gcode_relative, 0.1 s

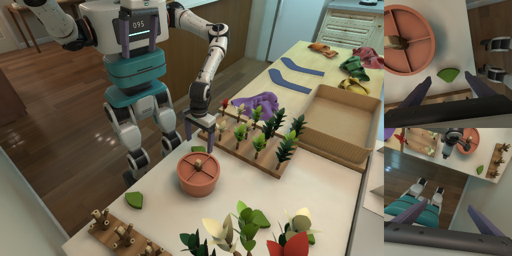R 286 -76 428, -9 -17 -98, 36 -92 12, 128. L 512 16 64, 0 0 -100, -99 -16 0, 107. Base. Camera 996 -393 694, -60 46 -65, 62 78 -2

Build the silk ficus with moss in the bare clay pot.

T2 G91 G1 X-0.6 Y0.4 Z-5.1 A0.0 B0.0 C0.2 S107.0
